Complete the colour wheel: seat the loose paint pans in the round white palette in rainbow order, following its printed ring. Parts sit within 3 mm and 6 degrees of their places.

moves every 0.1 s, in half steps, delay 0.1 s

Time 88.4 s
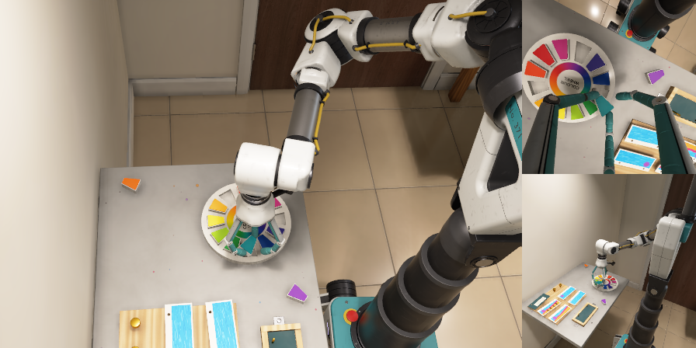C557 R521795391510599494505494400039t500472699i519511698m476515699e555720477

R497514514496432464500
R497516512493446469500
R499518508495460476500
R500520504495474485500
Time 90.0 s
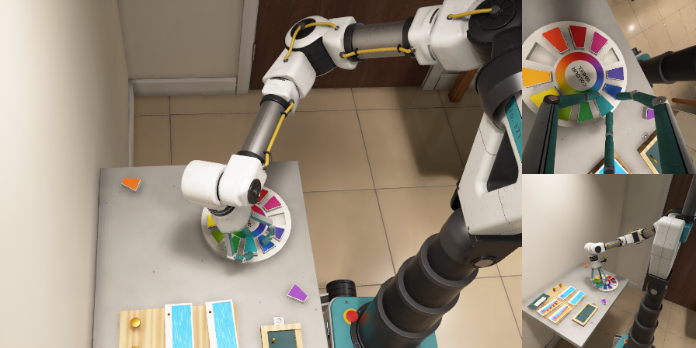C557 R521801395539592504553482417039t500472699i519511698m476515699e545717467

R503510497
R503512499
R503512499
hold
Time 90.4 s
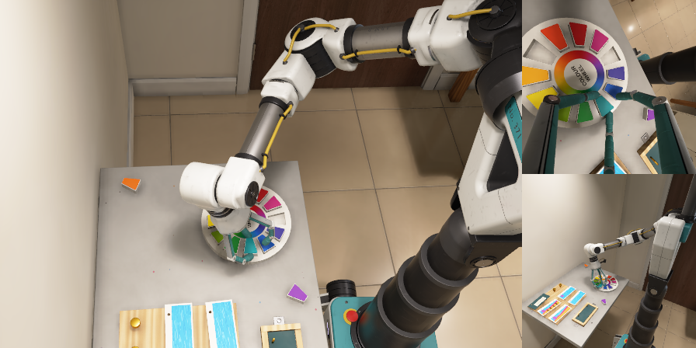C557 R522802395540592504553480418039t500472699i519511698m476515699e545717466

hold
hold
Rt500503500m503494499
Rt500501500m501498500
R501496498t500499500m499500500
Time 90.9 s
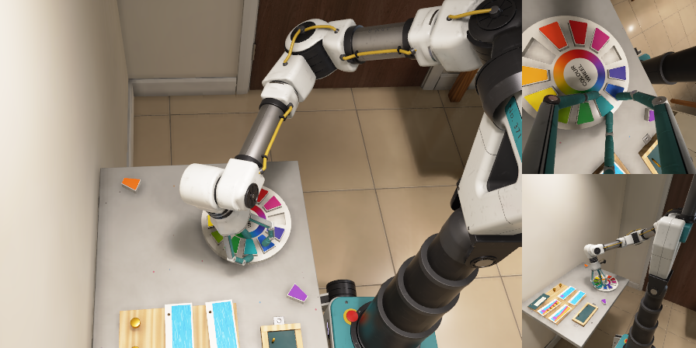C557 R522803395540592504553480418039t500472699i519511698m476514699e545718465

Ri501501500m499501500
Rt500498500i502501500m498501500
Rt500498500i503502500m498501500
Rt500496500i505503500m496502500
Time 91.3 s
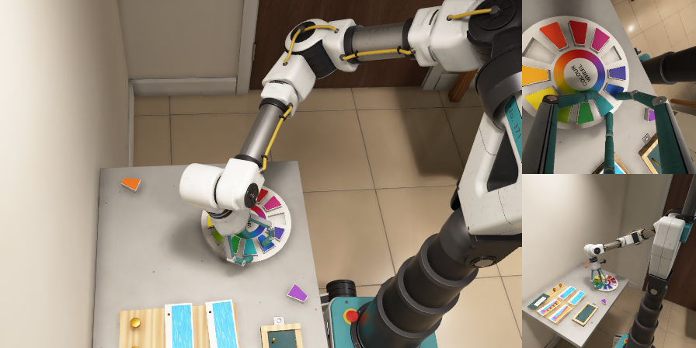C557 R522803395540592504553480418043t500470699i520512698m475516700e545718465

Ri508504501m496502500
Ri507504501
Rt500498500m497501500
Rt500499500i502501501m497500500
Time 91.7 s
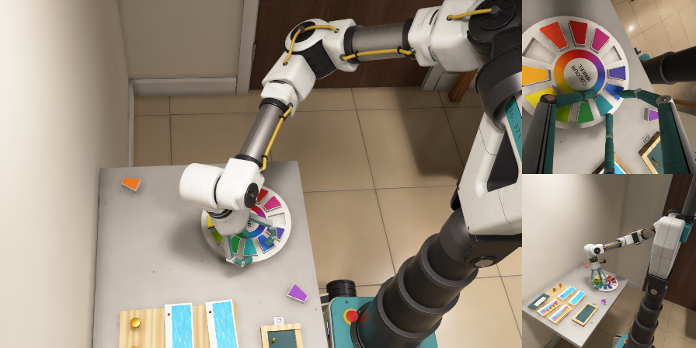C557 R522803395540592504553480418053t500466699i528516699m472517700e545718465

R503488499
R503474499499498502500
R510460491498492506500
R523456481495484513500m501500500
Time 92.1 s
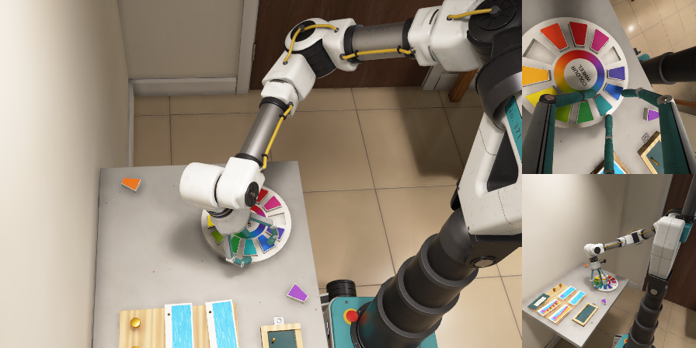C557 R522802395540592504553480418057t500465699i530517700m469517699e545717466

R548462461490462524500
R571472443488442534500
R590484424492424531500
R593492415500416522500
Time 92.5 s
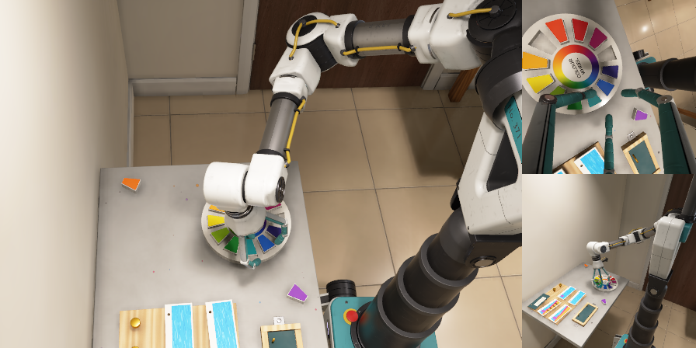C557 R527796391528596506569484430056t500465699i530517700m470517699e546716468

R591504410510412502500e454510392
R587512410521414485500e426480355
R570524425524430478500e424462354
R550534447521450476500e447468381
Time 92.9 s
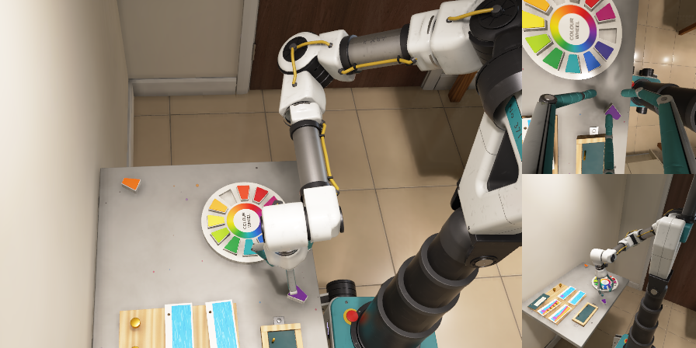C557 R541796377516597519595490471056t500465699i530517700m470517699e540718453

R529530471513472484500
R516518487
hold
hold
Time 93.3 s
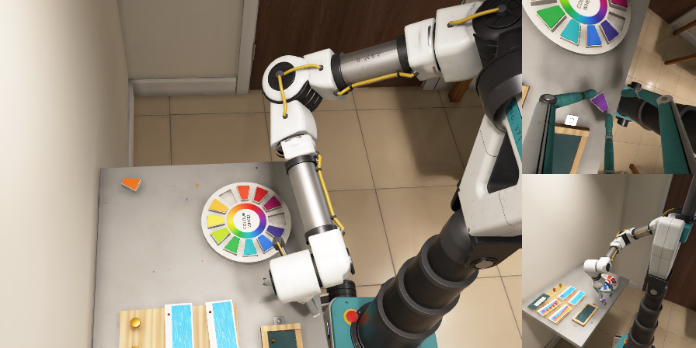C557 R548801371520592533598481492056t500465699i530517700m470517699e533714437

hold
hold
R503514499501500498500
R503526499
